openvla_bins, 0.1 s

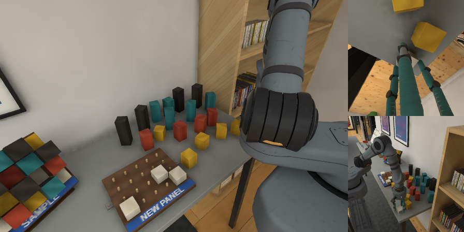R 334 83 774, 6 82 57, -41 -51 76, 64. Base. Camera 557, -5 -82 -57

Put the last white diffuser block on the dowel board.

128 128 128 128 128 128 64 128 128 128
